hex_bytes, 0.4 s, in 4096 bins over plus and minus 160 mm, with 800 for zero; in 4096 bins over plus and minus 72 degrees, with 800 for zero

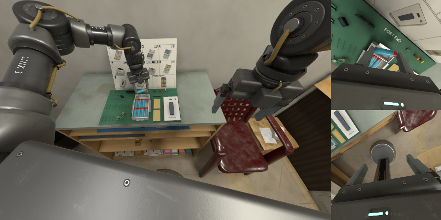R 203 260 177, 0 100 0, 98 0 -21, 110. L -147 479 503, 0 100 0, 90 0 43, 64. Base. Camera 1431, 0 81 58, 100 0 0

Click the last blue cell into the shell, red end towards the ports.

8008008008008008000005C37B18388057FD417807800800800
